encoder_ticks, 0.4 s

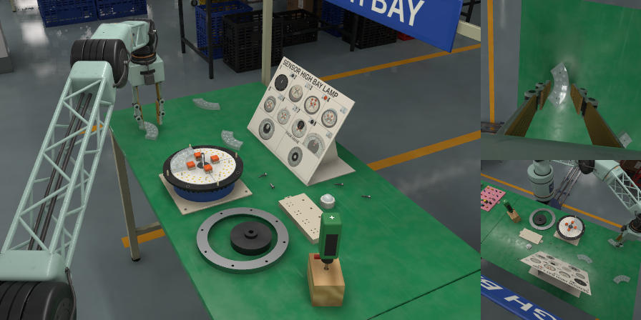R joints 27 68 36 1 74 -27, 1015 -486 52, 4 0 -100, 0 -100 0, 56. Torso joints 34. Camera -592 -102 913, 76 -36 -54, -43 -90 -1
2350,2823,2460,2059,2887,1744,56,34

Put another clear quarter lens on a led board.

2351,2829,2472,2059,2869,1743,56,34
